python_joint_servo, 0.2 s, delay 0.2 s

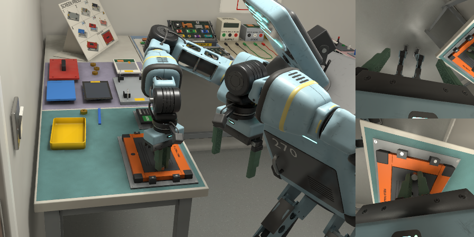R joints -28 132 61 120 104 -76 -29, 445 -226 39, 0 0 -100, 100 6 0, 14. L joints 148 19 -87 100 -64 97 -97, 431 34 193, 0 0 -100, 0 -100 0, 110. Torso joints 336. Base. Camera 1082 621 713, -56 -70 -44, -80 59 8
right.servo_j([-0.490, 2.297, 1.063, 2.094, 1.824, -1.323, -0.499])
right.gripper.move(0.014)
left.servo_j([2.578, 0.332, -1.515, 1.742, -1.113, 1.689, -1.691])
left.gripper.move(0.110)
torso.move(0.336)
base.move(0.000, 0.000, 0.000)

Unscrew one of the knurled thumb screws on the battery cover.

right.servo_j([-0.538, 2.284, 1.121, 2.092, 1.803, -1.357, -1.452])
right.gripper.move(0.010)
left.servo_j([2.577, 0.333, -1.516, 1.743, -1.114, 1.688, -1.692])
